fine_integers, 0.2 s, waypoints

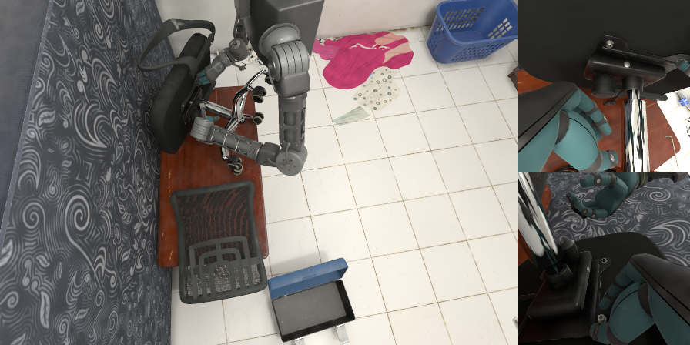R 291 -106 689, 72 -34 -61, 59 76 27, 11, tips 15 28 125, 15 65 125, 7 44 74, -10 40 66. L 287 94 666, -69 -38 -62, -73 42 55, 22, tips 15 -29 124, 21 -66 126, 4 -66 125, -12 -66 122. Base. Camera 322 794 1839, -12 -32 -94, -95 32 1
29051,-10583,68875,8593,20560,-512,1124,1450,2827,12454,1519,6535,12525,659,4365,7384,-993,3987,6597,28674,9359,66647,13370,-18040,-1450,2231,1522,-2850,12431,2097,-6564,12574,407,-6599,12523,-1244,-6624,12166,0,0,0

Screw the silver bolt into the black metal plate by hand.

29230,-10546,68866,7458,21663,-4285,1117,1442,2759,12452,1508,6536,12520,610,4380,7356,-990,3986,6545,28800,9316,66669,13372,-18046,-1442,2227,1515,-2821,12437,2094,-6558,12575,409,-6566,12445,-1247,-6564,12168,-6,-6,-1
